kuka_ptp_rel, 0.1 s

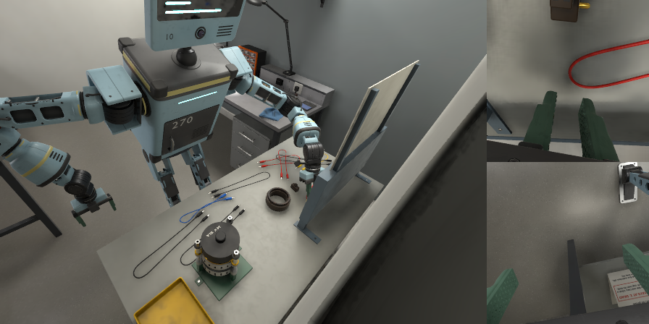R joints 86 109 -147 130 -164 32 -120, 29 -446 716, -1 2 -100, 0 100 2, 110. L joints 76 49 -69 88 59 -59 20, 590 299 800, 38 -14 -92, 33 94 0, 25. Torso joints 443. Base. Camera 809 -444 1563, -50 56 -66, 69 72 9

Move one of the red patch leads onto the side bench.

L: PTP_REL {A1 -0.23, A2 0.07, A3 -0.04, A4 0.10, A5 -0.17, A6 0.19, A7 0.11}
